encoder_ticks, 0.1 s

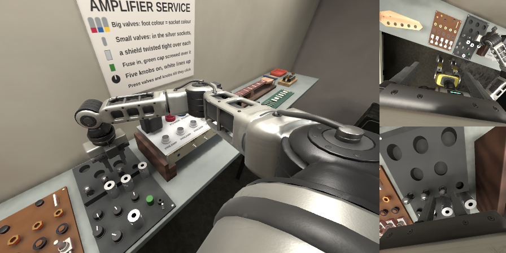R joints 78 30 -86 84 80 -87 59, 499 -132 83, 0 0 -100, -9 -100 0, 37. L joints 165 9 -145 56 163 -115 25, 373 155 578, 0 0 -100, 0 -100 0, 110. Torso joints 485. Base. Head -48 38. Camera 98 -64 497, 53 -59 -61, -74 -67 0
2939,2385,1065,2999,2958,1062,2721,37,3926,2150,399,2688,3898,739,2337,110,485,0,0,2048,1503,2479

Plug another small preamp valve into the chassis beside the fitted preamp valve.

2931,2386,1063,2999,2953,1069,2720,37,3926,2150,400,2688,3898,738,2337,110,485,0,0,2048,1503,2479
